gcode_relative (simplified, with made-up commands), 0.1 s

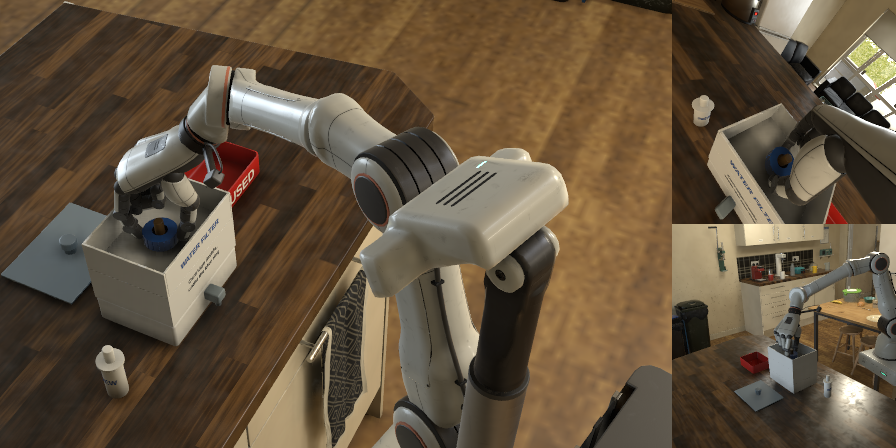R 644 -40 151, 0 -1 -100, 81 59 0, 30, tips 21 32 176, 21 101 178, 9 64 89, -14 61 80, -31 60 72. Base. Camera -265 636 1279, 44 -55 -71, -78 -63 0

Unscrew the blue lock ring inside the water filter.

G91 G1 X-0.1 Y0.4 Z0.8 A0.1 B-0.1 C9.9 S15.1
M100 (thumb) 0.3 -1.0 1.0
M100 (index) 0.2 0.9 0.8
